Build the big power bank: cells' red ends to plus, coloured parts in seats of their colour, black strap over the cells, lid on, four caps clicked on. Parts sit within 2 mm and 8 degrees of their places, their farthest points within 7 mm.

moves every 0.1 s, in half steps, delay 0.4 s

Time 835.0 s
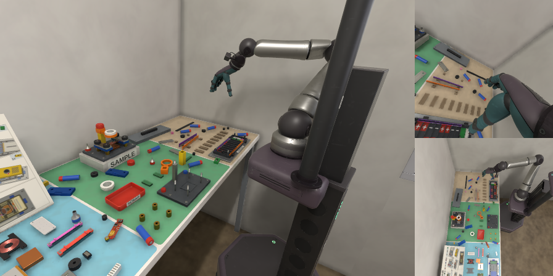C524 R520553511500600500426500568096t515488623i521606624m504606625r487607622l472604602e628499472

hold
B499504497
B495514488
R499498496 B491528475
B487541464
R497498492 B485551457
B484556453
B484556452
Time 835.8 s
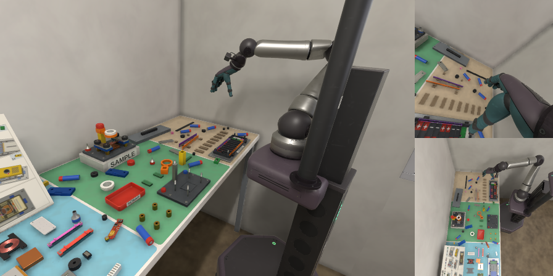C524 R521553509500600500429500570096t515488623i521606624m504606625r487607622l472604602e627499466

B484552454
B486545460
R503500501 B490535469
B494523480
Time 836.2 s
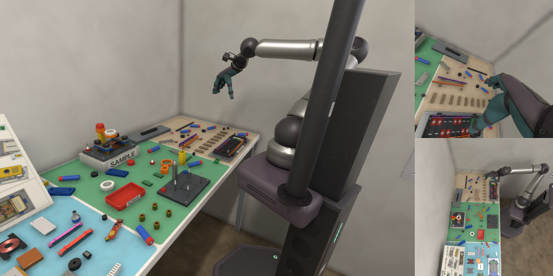C524 R522553496500600500439500580096t515488623i521606624m504606625r487607622l472604602e622499439

B497509492
hold
hold
hold
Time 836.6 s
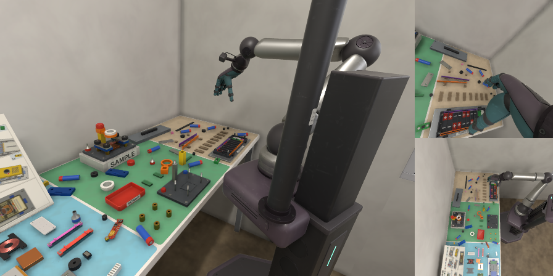C524 R521553487500600500448500585096t515488623i521606624m504606625r487607622l472604602e616499421

hold
hold
hold
hold
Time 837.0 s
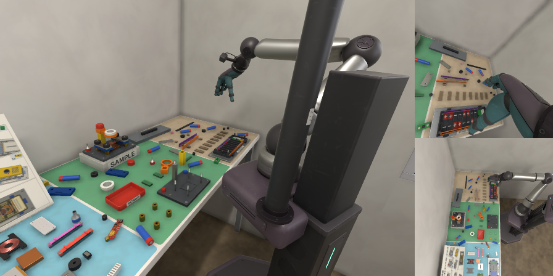C524 R522553488500600500448500585096t515488623i521606624m504606625r487607622l472604602e616499421

hold
Ri499500500m500493500r500499500
Ri497500500m500467494r500480501l501492504
Ri495500500m501445473r501448487l503463506
Ri495500500m502450457r502438457l507439486
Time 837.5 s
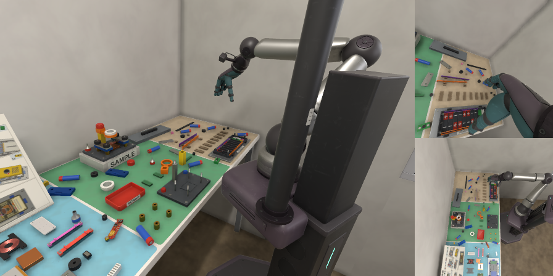C524 R522553488500600500448500585096t515488623i521606624m504606625r487607622l472604602e616499421

Rm502474462r502460447l506448460
Rm501493479l504475456
Rm500498493r501499488l500497471
Rm500499495r500500498l500500492
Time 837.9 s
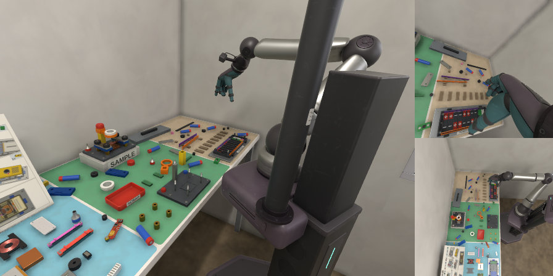C524 R522553488500600500448500585075t515488623i516605624m505551599r488553605l475563607e616499421

R498500501t500505502i500490502m500500496r500500497l500501496
R491500510500494500500t500512502
R480498520502488499500t500512501i500492501
R463498539501478497500t500509500i500495500
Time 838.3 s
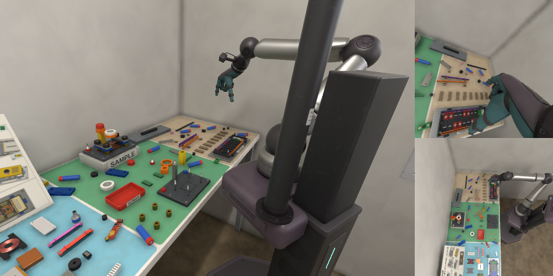C524 R522553488500600500448500585072t515488623i515605624m506543577r490540569l478539561e616499421

R448500555503470497500t500505502i500492501m500500499r500500499l501500499
R435500568503462497500t500496499i500498500m500499500l501500500e460530602
R427500575505458496500t500496498e454542613
R425500580505458496500e446552615
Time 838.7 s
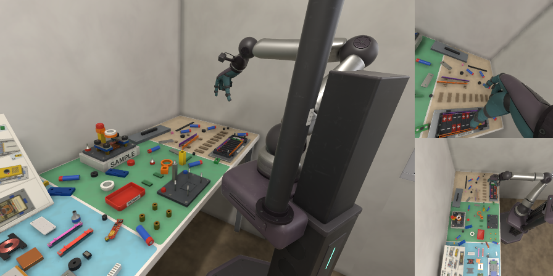C524 R519553491500600500442500582054t515500626i515594626m506544574r490540566l478539560e614500426

R423500581507456495500t500501499e438556610
R423500581508456497500t500502500i500499500m500501500e431560602
R424500579506456498500t500515501i501484500m500501498r500500499l500500499e424562596
R426506578506456498500t500502500i500501500m500501500r500500501l500499500e417564588
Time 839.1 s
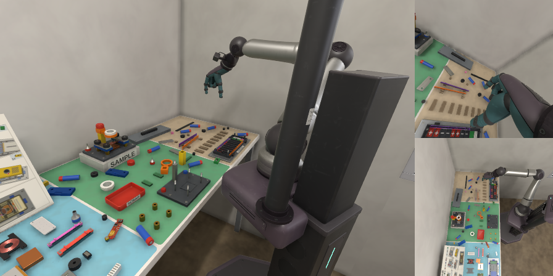C524 R507553504503600502424501565054t515498625i515592626m506543574r490540566l479539559e606506445

R428516577506456498500e412566579
R432538571508456499500m500500501l500500501e413572572
R440558562508456499500
R452578549508456499500r500500499
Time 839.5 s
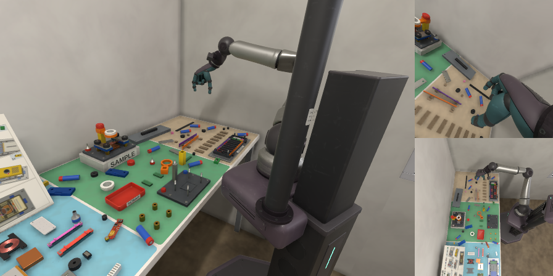C524 R493553519503600506409500543042t515507625i516583626m506544573r490540566l479539559e593517463

R462590542508456499500
R471600532506456500500
R477604523507456502500e466584529
R485608516507456502500e471584525
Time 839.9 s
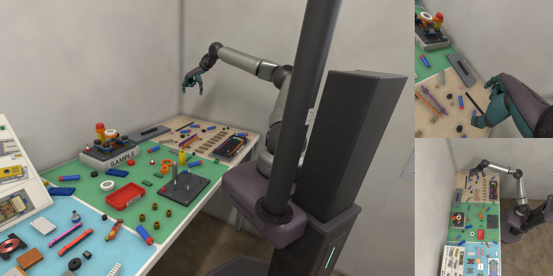C524 R482562531502599511401500517052t516502625i515592626m506544574r490540567l478539560e579530474

R490610512507456502500e471584521
R493610509507456502500e470580517
R495608504507456502500e471574513
R496596501505462502500e471564508
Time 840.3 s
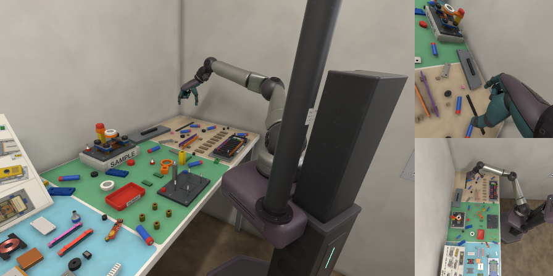C524 R477580537498599515401500489052t515502625i515592626m506544574r490540566l478539560e572544480

R500582500505466502500e474552505
R500566500504472501500e474544503
R502552499503478501500e478534504
R501534497
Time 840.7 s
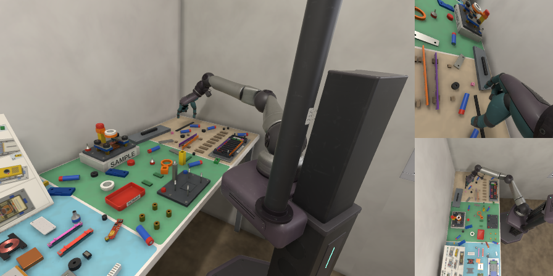C524 R476600538493598517407500464052t515502625i515592626m506544574r490540566l478539560e567557482

R501516497500494500500
hold
hold
hold
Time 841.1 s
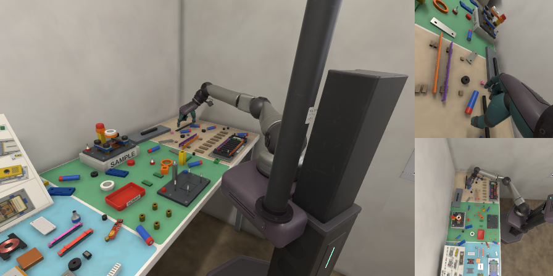C524 R475610538490598518413500451052t515501625i515592626m506544574r490540566l478539560e564564482

hold
hold
hold
R501496497
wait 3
R502512499503500501500
R502528499
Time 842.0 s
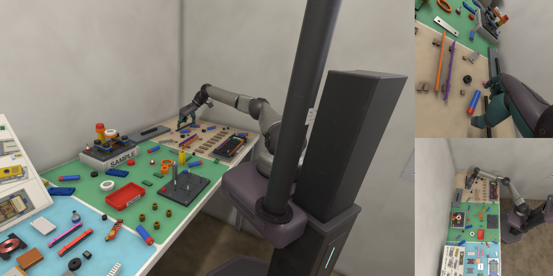C524 R475610538490598518413500450052t515501625i515592626m506544574r490540566l478539560e564564482

R502536499
R501530497
R501518497
hold
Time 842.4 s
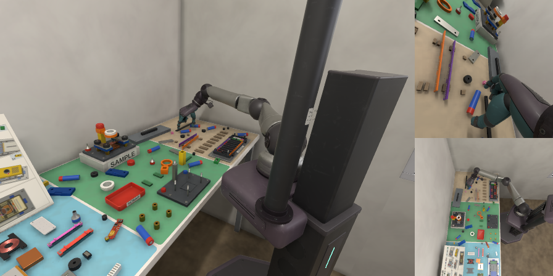C524 R476612538490598518413500450052t515501625i515592626m506544574r490540566l478539560e564564482

hold
hold
Rt500505500i500495500
Rt500511500i500489500
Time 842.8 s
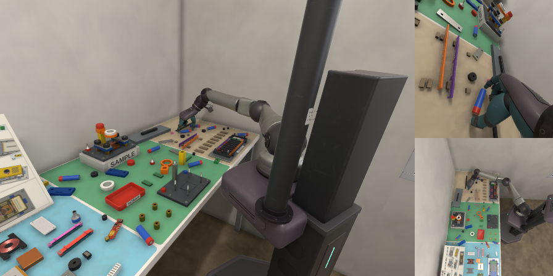C524 R476617538489598519413500450052t515502625i515592626m506544574r490540566l478539560e565566482

Rt500511500i500489500
Rt499501500i500499500
Rt500505500i501496500m500500498r500501499l501500498
Rt500509500i501491500m500500497r500500497
R501496497t501510500i501490500m500500497r500500497l501500497
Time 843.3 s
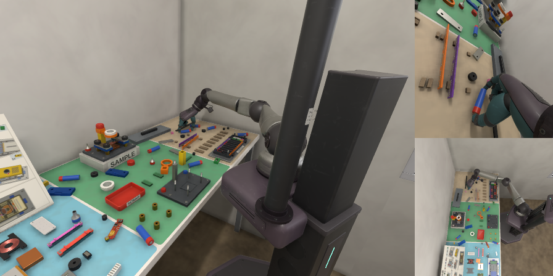C524 R476617538489598519413500450041t515508625i515585626m506544574r490540566l478539560e565566482

R501482497500504500500t500511499i500488499m500500497r500500497
R506464494500508500500m500500497r500500497l501500497
R522446479500518500500t501511499m500500497r500500497
R543438459500530500500t501512499m500500497r500500497l500500498e595468491
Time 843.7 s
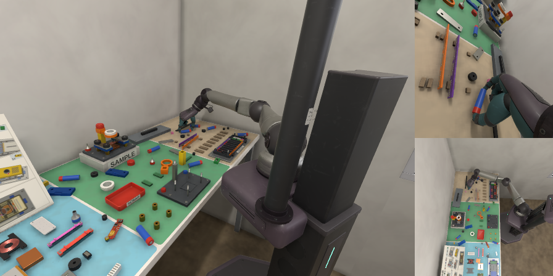C524 R476617538489598519413500450041t515509625i515585626m506544572r490540564l479539558e565566482

R566446436500538500500i501490500m500500497r500501497l500500498
R581462419500544500500
R592480409500546500500m500500497r500501498l500501498
R593490405498546501500e639448439
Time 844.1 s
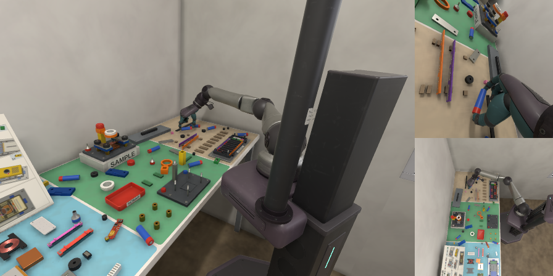C524 R479609536492598520409501459040t515509624i515584625m506544568r490540560l479539554e573562482

R594496402498544501500e627440428
R592500403498544501500i501488499m500501498r499501499l500501499e610432422
R592500403498546501500e598422413
R592500403498546501500e585418405
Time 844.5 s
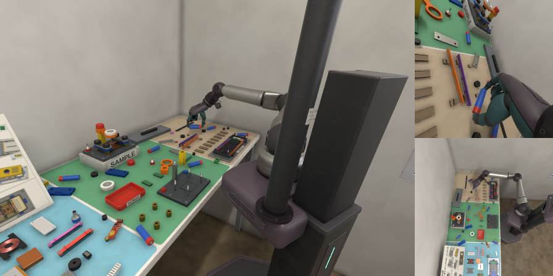C524 R494604521497598522401501486040t516510624i515585626m506544564r490541557l479540552e599552474

R593500405498546501500r500502499l500501499e572414399
R594504406498546501500e559414393
R587510411498542501500e546424398
R576514421498538501500e535438409
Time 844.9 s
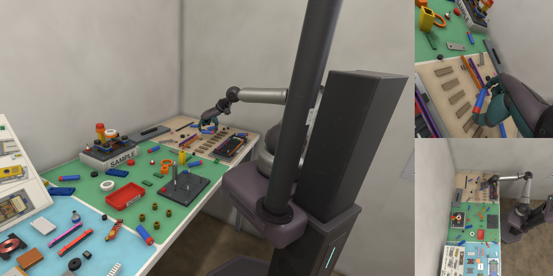C524 R511604505503598522401500514041t516509624i515584625m506545562r490542557l478541551e618539459

R555520442498530501500e522462437
R535522462497522499500e514484467
R518516481499512498500e506496487
Re501498497
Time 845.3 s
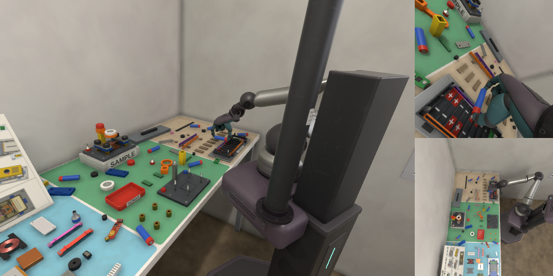C524 R527605489508598520408499539041t516509624i515584625m506545562r490543556l478542551e627526440

hold
hold
hold
hold
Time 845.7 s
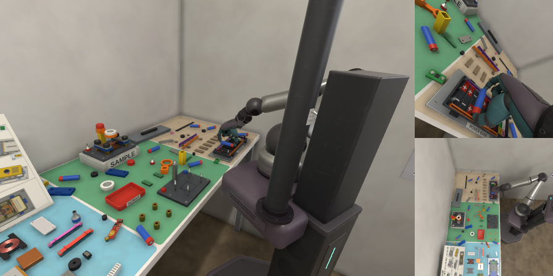C524 R532608484510598518412500548041t516509624i515584625m506545562r490543556l478542551e629524436

hold
R500500500
hold
hold
R497500499
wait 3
R500508500
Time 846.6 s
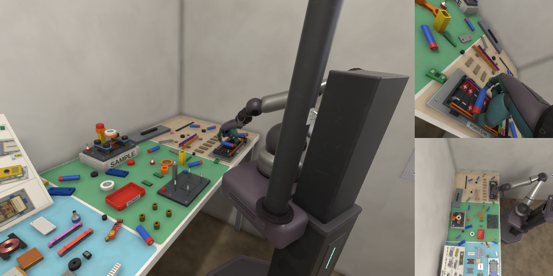C524 R532608484510598518412500548041t516509624i515584625m506545562r490543556l478542551e629523436

R500518500499502498500
R499522498
R499520498
hold
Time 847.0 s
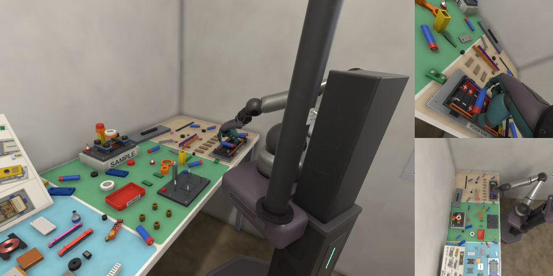C524 R532609485510598518412500548041t516509624i515584625m506545562r490543556l478542551e629524437

hold
hold
R499502498t500508500i500492500
R499500498t500503500i500497500
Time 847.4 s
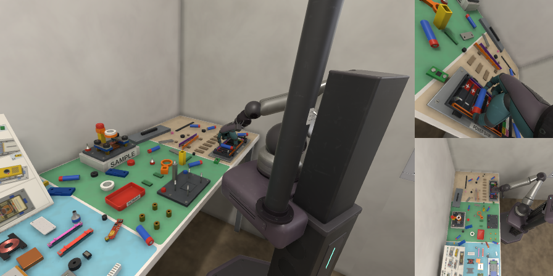C524 R532613485511598518413501548041t516509624i515584625m506545562r490543556l478542551e628526439

R496486501499500503500t500499500i500501500
R491474505496500506500t500497500i500503500
R473472518492500507500t500495500i500505500
R453482528488500509500t500494500i500507500m500499505r500498504l501498504
R442494534486500507500m500498507r500499503l500499503
R448502532488500507500t500498500m500499508r500498506l501498506e471526555
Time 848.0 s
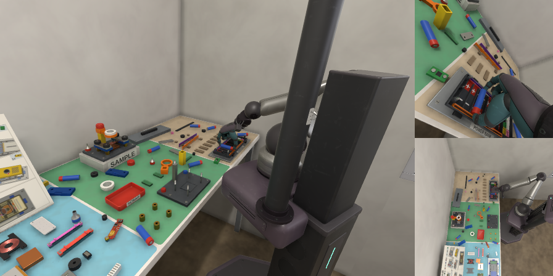C524 R531611485510598517413500548044t515506624i515586625m506545562r490543556l478542551e628525438

R467510520491500505500m500500506r500499504l500499503
R484516508m500500504r500500504l500500503
R496520501m500500503r500500502l500500502
R499522498r500500502
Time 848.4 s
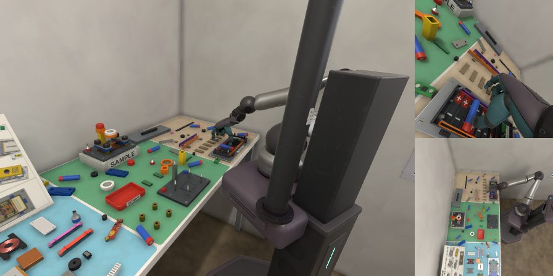C524 R522609490505599509413500548052t515501624i515592625m506543569r490542560l478540554e623526446

Rr500500502l501500501
Rt500504501r500500502l501500501
Rt501505501r500499501
Rt501506501r500499501l500499501
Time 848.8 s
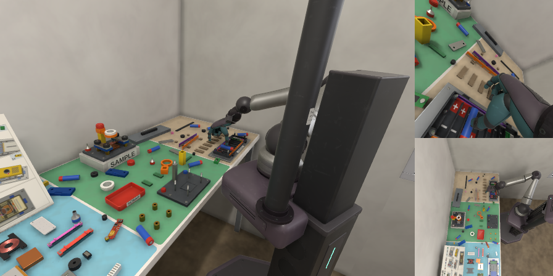C524 R520611491504600507412500548055t515498624i515592625m506543574r490541564l478540558e621528450

R504512501
R504510501t502507501
R504498499503498503500
R501486496503494503500t502508501
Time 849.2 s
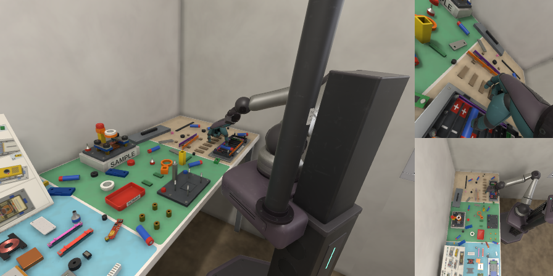C524 R520612491506600507413502548055t514498624i515592625m506543574r490540566l478539559e621528450

R491480482507486502500
R481478464509476501500t500501500e506502494
R473484448512466498500t499497500e502504499
R467488440512458498500t499496500e499506504
R465494434512456498500e495504508
R463496433512456498500e492508513
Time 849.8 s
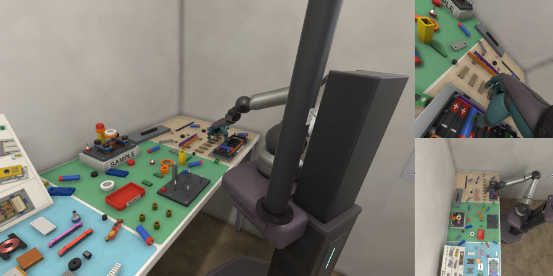C524 R519610490505599509410501544048t516506625i515592625m506543574r490540566l478539559e621527449

R465498432514456497500e492512518
R465498432514456497500
R465498434513456500500
R465500434513456502500
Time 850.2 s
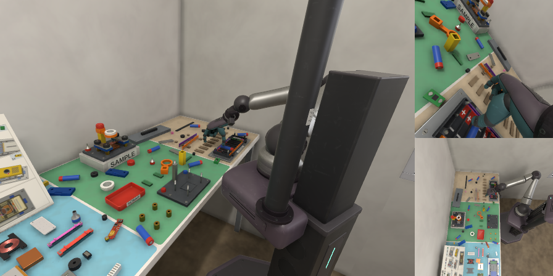C524 R513608480503598517402500521051t515502625i515592625m506543574r490540566l478539559e621528450

R465502434513456502500
R465502434514456503500e482522526
R465504434512456504500
R466504436510456505500
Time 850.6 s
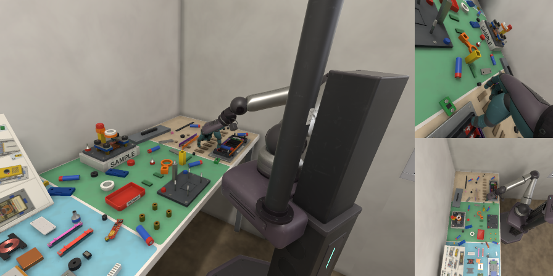C524 R507607468499597526400500494052t515501625i515592625m506543574r490540566l478539559e618530454

R469506439510458505500
R472510446510462505500
R481512460508472505500
R488512472506480504500
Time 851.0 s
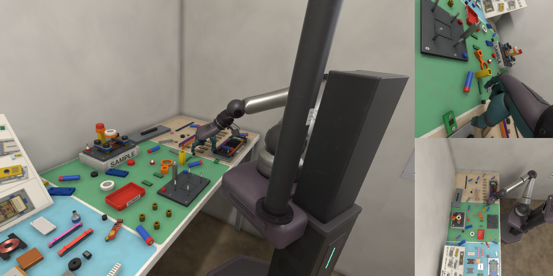C524 R500608457489594532406500467052t515501625i515592625m506543574r490540566l478539559e615533459

R495508485
R497504492500494500500
hold
hold
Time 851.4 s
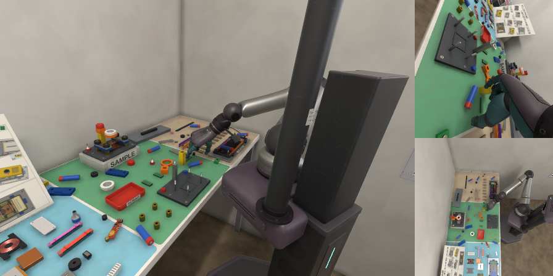C524 R495610449479592534415500448052t515501625i515592625m506543574r490540566l478539559e611536462

hold
R502514499e499512504
R502530499501502502500e497520510
R502536499
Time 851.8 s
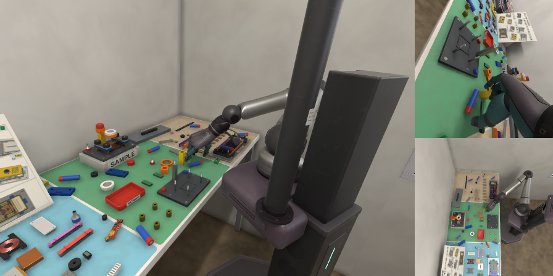C524 R494610448478591534417500445052t515501625i515592625m506543574r490540566l478539559e610537463

R499532498
R499520498
hold
hold
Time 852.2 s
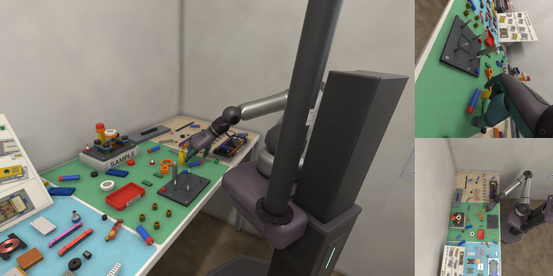C524 R495614448478591534416500445052t515501625i515592625m506543574r490540566l478539559e610539464

hold
Rt500504500i500494500
Rt500510500i500488500
Rt500510500i500488500
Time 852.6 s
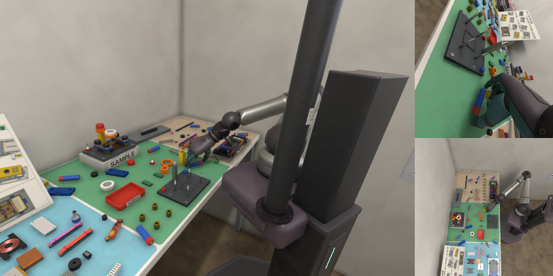C524 R494617448477591534416500445052t515501625i515592625m506543574r490540566l478539559e609541465

Rt500509500i500495500
Rt500501500
Rt501505500i501493500m500500498r500500498l501501498
Rt500509500i501488500m500500497r500500497
Rm500500497r500500497l501500497
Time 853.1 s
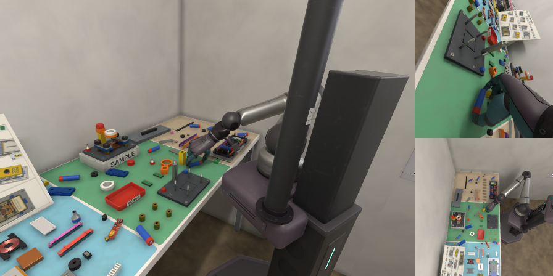C524 R494617448477591534416500445042t515507625i515584625m506543574r490540566l478539559e609541465

R502496499t500511499i501488499m500500497r500500497l501500497
R502486499500502500500i501489499m500500497r500500497
R503470501500506500500m500500497r500500497l500500498
R506452504500516500500t501512500m500500497r500500497l500500498
R514440514500526500500e520458467
R529440528500536500500m500500497r500501497l500501498e536458453
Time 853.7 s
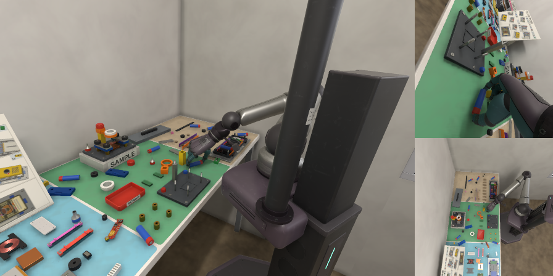C524 R495617448477591534416500445041t515507625i515582626m506544570r490540562l479539556e610540465

R543446542500540500500e549462442
R553458553502542499500m500500497l500501498e553468436
R559470562502544499500e553478436
R562482565500544500500m500501498r499501499l500501499
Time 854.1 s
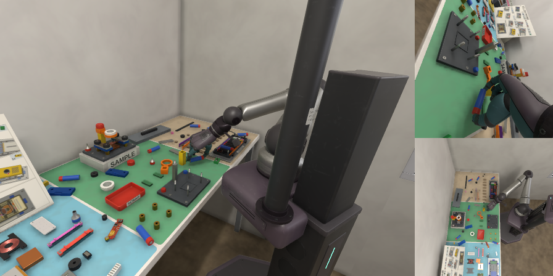C524 R496609450481591536411500455041t515507625i515582626m506544567r490540559l479540553e613533460

R563490567500544500500
R563494567500544500500
R563498567500544500500r500502499
R563500569500544500500e529498462
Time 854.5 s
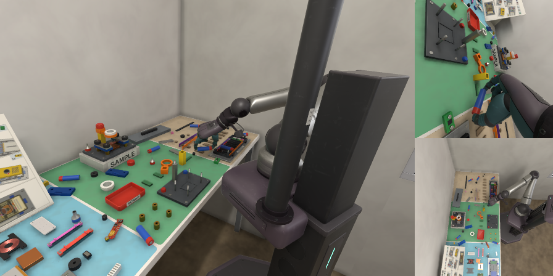C524 R506602459492591540402500479041t515507625i515582626m506544563r490541557l478541551e623529449

R565504568502542499500e524504468
R563508567502542499500e520508478
R562514565502542499500e515512484
R553522557500540500500e509516497
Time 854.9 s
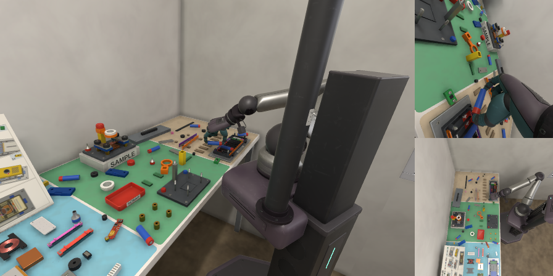C524 R517601472502592540400500506041t515507625i515582626m506545562r490542556l478542551e628527440

R545528548499536498500e507524508
R529530532500528500500e502528516
R515528518502520499500
hold
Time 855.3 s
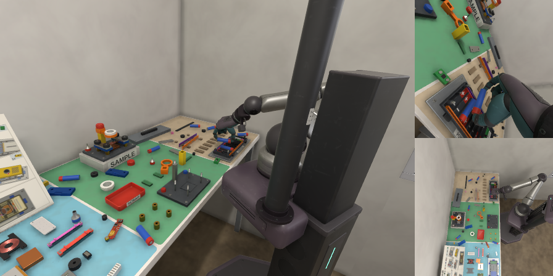C524 R529603483513591539405500532041t515507625i515582626m506545562r490543556l478542551e632529437

R502508499
hold
hold
hold
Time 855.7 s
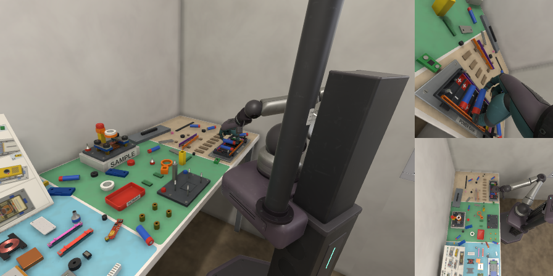C524 R534608489519591536412500547041t515507625i515582626m506545562r490543556l478542551e632534440

R497510499
R496520501500502500500
R496524501
R498520501
R499512498
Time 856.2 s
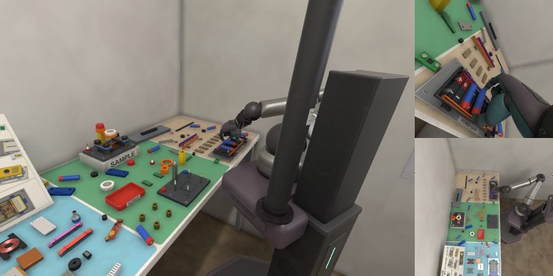C524 R534609489519591536412500548041t515507625i515582626m506545562r490543556l478542551e632534440

hold
hold
hold
R499502498t500506500i500495500
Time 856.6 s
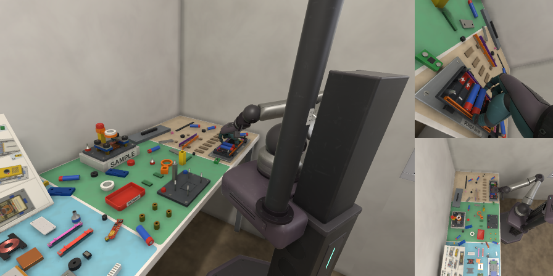C524 R534613490520591536412500548041t515507625i515582626m506545562r490543556l478542551e632538442

R500500500t501500500i500499500
R499486503494500502500t500498500i500502500
R492472507488500507500t500496500i500504500
R473470518479500512500t500494500i500509500m500499503r500499502l500499501
R455478529476500515500t500494500m500499507r500497503l501497503
R447492534474500516500t500498500m500498507r500498506l501498505e470510545
